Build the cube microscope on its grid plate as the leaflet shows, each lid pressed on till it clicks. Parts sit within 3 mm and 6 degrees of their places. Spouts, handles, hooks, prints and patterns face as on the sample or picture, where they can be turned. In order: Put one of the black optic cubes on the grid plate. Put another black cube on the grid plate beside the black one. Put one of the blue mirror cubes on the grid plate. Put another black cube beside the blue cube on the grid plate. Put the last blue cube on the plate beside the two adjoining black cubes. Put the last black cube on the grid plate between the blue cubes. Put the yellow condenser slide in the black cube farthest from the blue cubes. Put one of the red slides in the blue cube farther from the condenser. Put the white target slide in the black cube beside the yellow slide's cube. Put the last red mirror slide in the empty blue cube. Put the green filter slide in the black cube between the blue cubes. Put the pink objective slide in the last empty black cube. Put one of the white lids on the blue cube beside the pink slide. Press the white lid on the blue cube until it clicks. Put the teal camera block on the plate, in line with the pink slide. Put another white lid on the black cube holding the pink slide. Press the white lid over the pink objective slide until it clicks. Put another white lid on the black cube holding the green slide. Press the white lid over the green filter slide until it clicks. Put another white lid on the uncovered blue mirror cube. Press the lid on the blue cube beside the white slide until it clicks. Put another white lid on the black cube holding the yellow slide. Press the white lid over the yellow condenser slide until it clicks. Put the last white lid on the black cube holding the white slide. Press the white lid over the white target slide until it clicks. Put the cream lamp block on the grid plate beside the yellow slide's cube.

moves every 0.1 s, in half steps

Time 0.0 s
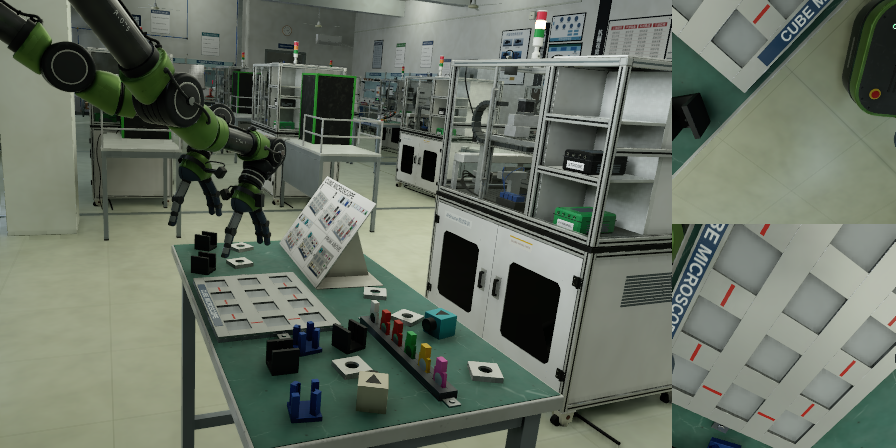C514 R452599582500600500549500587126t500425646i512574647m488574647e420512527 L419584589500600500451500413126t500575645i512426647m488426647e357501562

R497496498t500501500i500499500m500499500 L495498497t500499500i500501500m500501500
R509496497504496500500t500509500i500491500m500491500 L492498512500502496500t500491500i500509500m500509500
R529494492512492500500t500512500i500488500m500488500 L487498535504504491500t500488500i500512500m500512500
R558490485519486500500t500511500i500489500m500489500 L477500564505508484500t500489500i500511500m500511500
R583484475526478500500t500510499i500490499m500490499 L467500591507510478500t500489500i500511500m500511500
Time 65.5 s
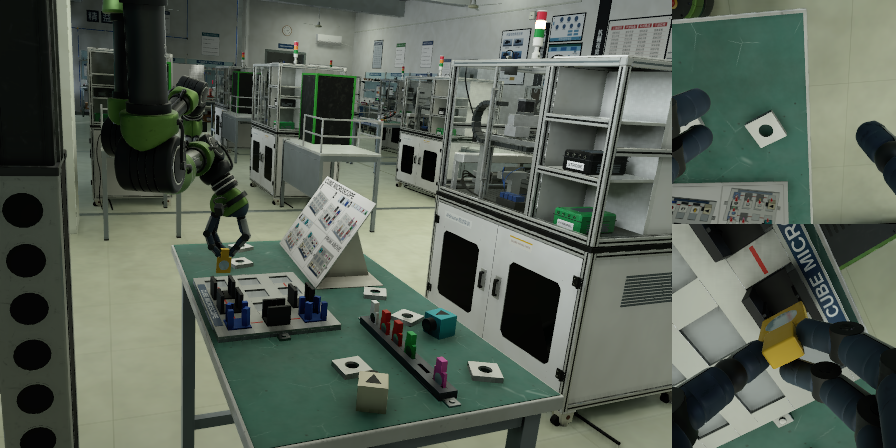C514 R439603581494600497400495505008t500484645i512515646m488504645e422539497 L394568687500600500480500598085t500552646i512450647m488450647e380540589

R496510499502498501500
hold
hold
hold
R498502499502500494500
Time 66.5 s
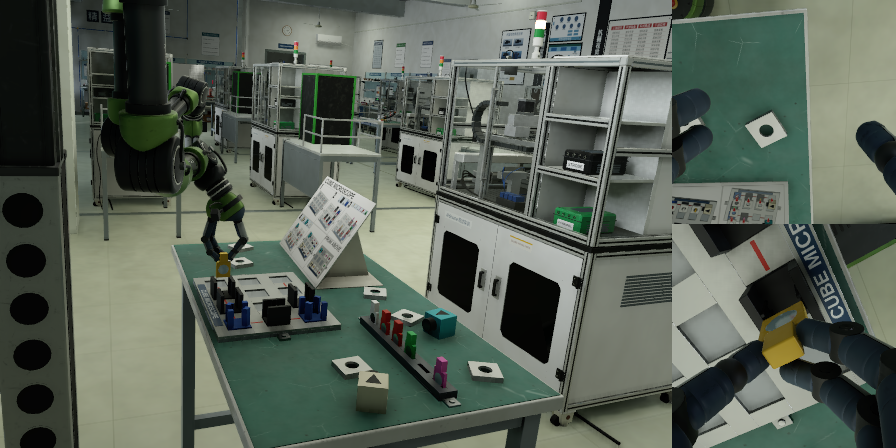C514 R439606581500600499400500503008t500484645i512515646m488504645e422539496 L394568687500600500480500598085t500552646i512450647m488450647e380540589

R499512497
R499514497
R499510497
hold
hold
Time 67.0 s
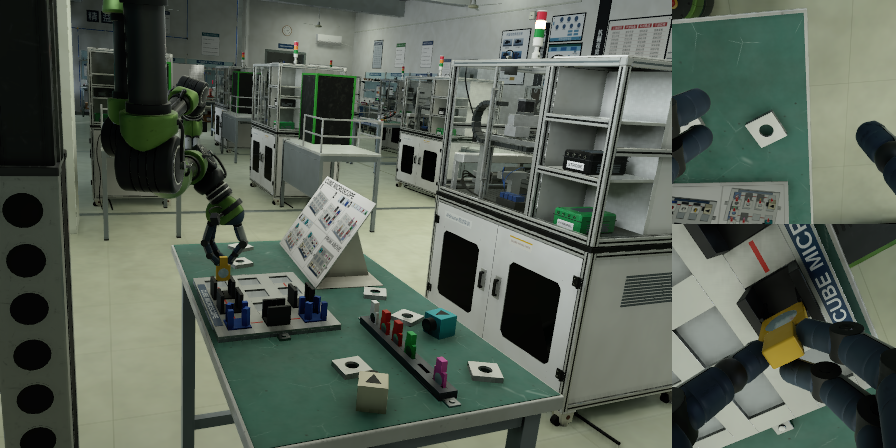C514 R439608581500600499400500504008t500484645i512515646m488504645e422539497 L394568687500600500480500598085t500552646i512450647m488450647e380540589

hold
R499510497
R499522497
R499534497
R499540497
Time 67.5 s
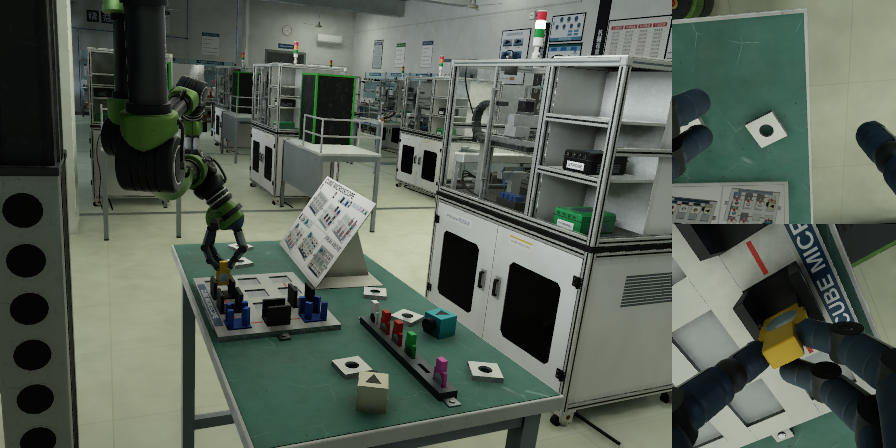C514 R439612581500600499400500504008t500484645i512515646m488504645e422539497 L394568687500600500480500598085t500552646i512450647m488450647e380540589

R499540497
R499534497
R499522497
hold
hold
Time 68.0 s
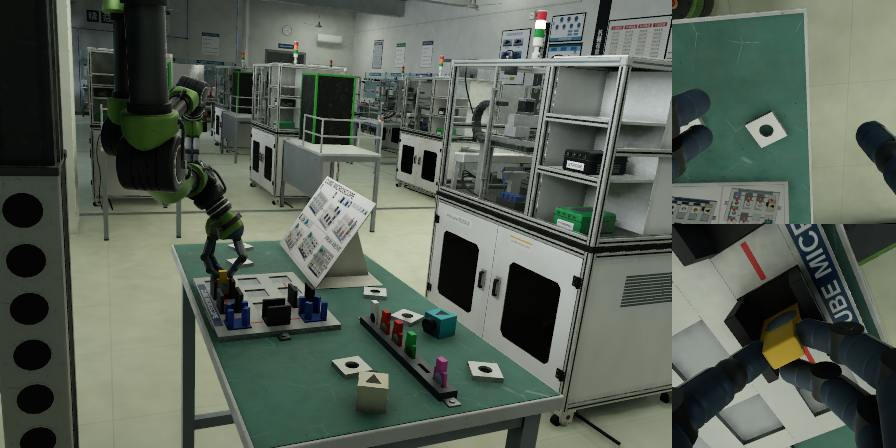C514 R439617581500600499400500504008t500485644i512515646m488504645e422539499 L394568687500600500480500598085t500552646i512450647m488450647e380540589

Rt500502500i500493498
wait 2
R499500497t500501500i500496499
Rt500500499i500501500
Rt500499500i500502500m500502500
Rt500497500i500503500m500503500
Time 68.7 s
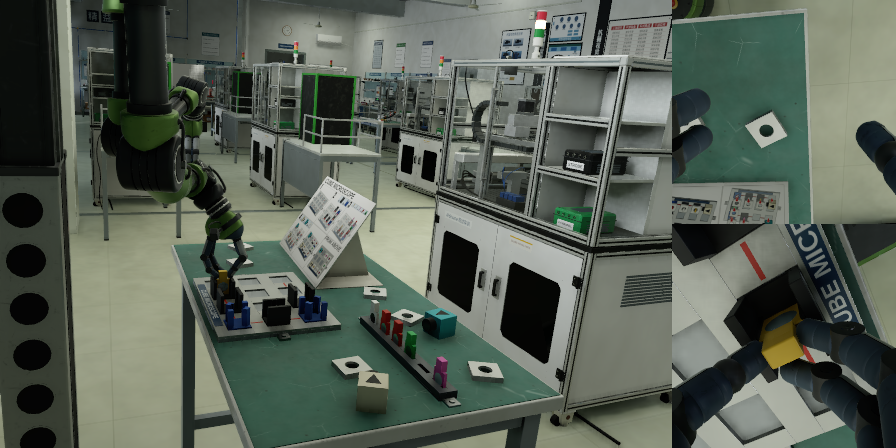C514 R439617581500600499400500503010t500483644i512516646m488505645e422539499 L394568687500600500480500598085t500552646i512450647m488450647e380540589

Rt500496500i500505500m500505500
R499496497t500491500i500509500m500513501
R499478497t500487500i500513500m500517501
R506458496t500490501i500512501m500515502
R531444487t500498501i500503500m500510501
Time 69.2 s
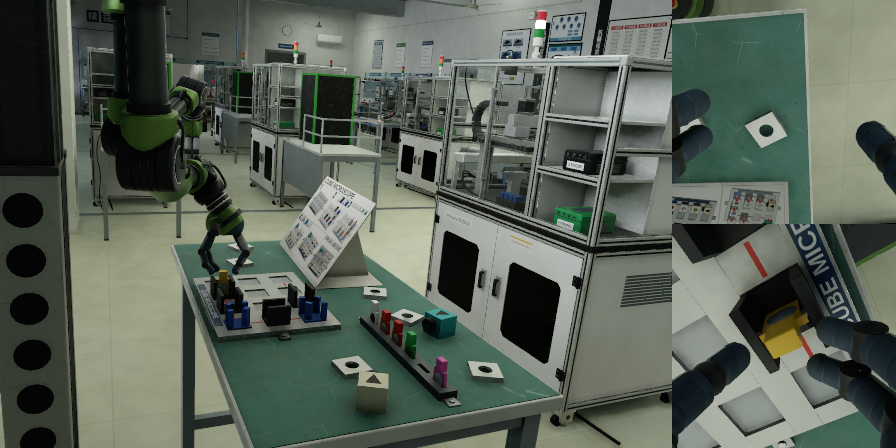C514 R439613581500600499400500503037t500471645i512528647m488522646e422539498 L394568687500600500480500598085t500552646i512450647m488450647e380540589

R563444471
R597460457500502500500i500497500
R618478448
R630492444500504500500
R635496442
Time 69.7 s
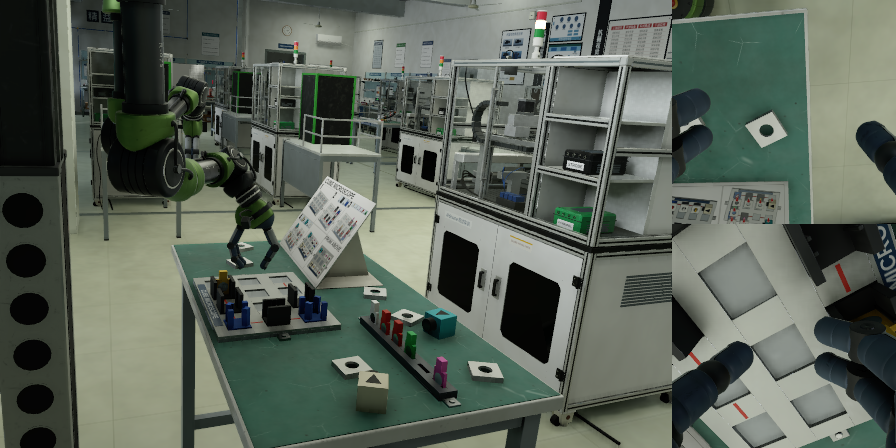C514 R460607573499600499400499505035t500473645i512526647m488525647e422540491 L394568687500600500480500598085t500552646i512450647m488450647e380540589

R637498443501504498500
R638500441
R638500441501504498500
R638500441501504498500
R638500441501506498500
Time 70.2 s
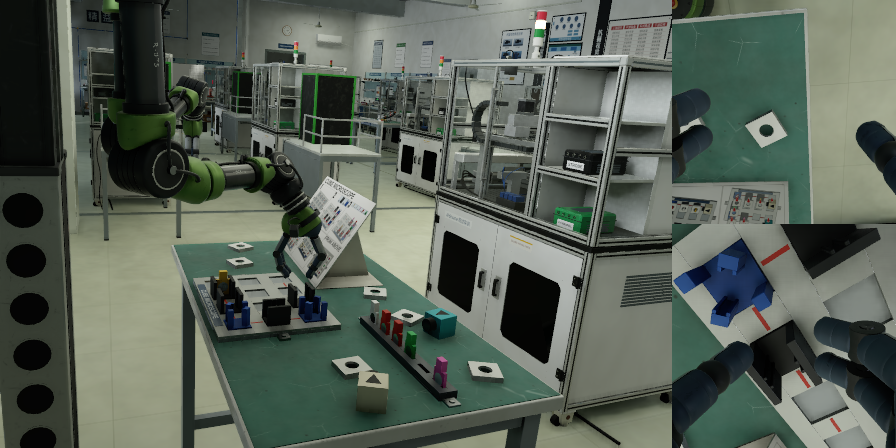C514 R488607562499600500400499507035t500473645i512526647m488525647e423540492 L394568687500600500480500598085t500552646i512450647m488450647e380540589

R638498441
R640498442500504496500
R637498443499504497500
R637498443499504497500
R635500442501504498500
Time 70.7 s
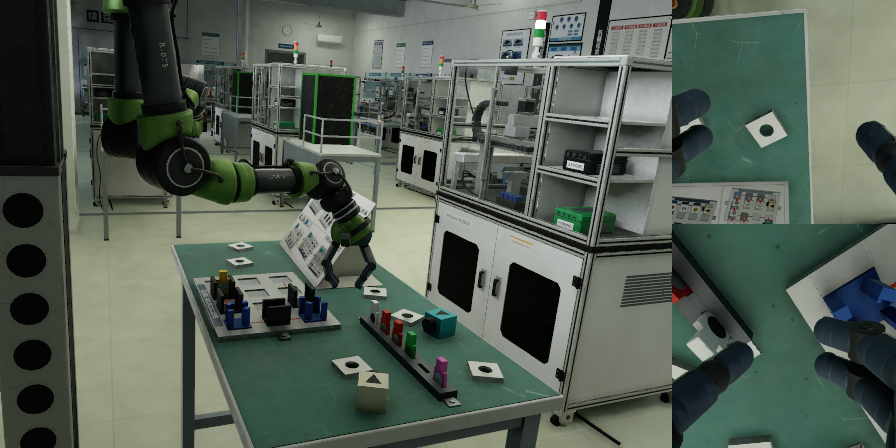C514 R516607550499600500401499510035t500473645i512525647m488525647e431539498 L394568687500600500480500598085t500552646i512450647m488450647e380540589

R627504445
R614510451501502498500
R586522463
R555532475
R527528485
